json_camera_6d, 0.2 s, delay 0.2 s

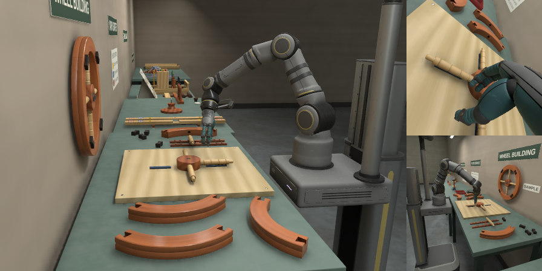R 19 20 1381, -2 97 25, -24 24 -94, 45, tips 13 10 105, 18 68 105, 3 68 106. Base. Camera 463, 1 -97 -26
{"arm": {"position": [0.019, 0.020, 1.381], "rotation": [0.970, 0.076, -0.231, -0.243, 0.238, -0.940], "gripper": 0.045, "thumb": [0.013, 0.010, 0.105], "index": [0.018, 0.068, 0.105], "middle": [0.003, 0.068, 0.106]}, "base": [0.000, 0.000, 0.000]}

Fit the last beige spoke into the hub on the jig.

{"arm": {"position": [-0.017, -0.014, 1.507], "rotation": [0.700, 0.188, -0.689, -0.714, 0.164, -0.681], "gripper": 0.045, "thumb": [0.013, 0.010, 0.105], "index": [0.018, 0.068, 0.105], "middle": [0.003, 0.068, 0.105]}, "base": [0.000, 0.000, 0.000]}
